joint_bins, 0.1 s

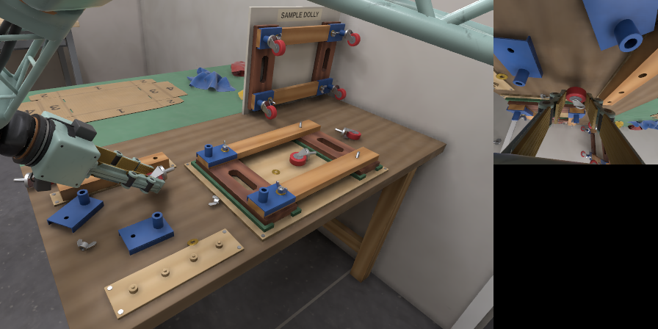R joints -28 73 57 -46 80 141, 951 213 862, 5 -77 -64, 100 0 8, 48. Torso joints 180. Base. Camera 358 417 1297, 64 -55 -54, -62 -78 7

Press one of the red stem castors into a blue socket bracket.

129 120 133 130 126 125 54 128 128 128 128
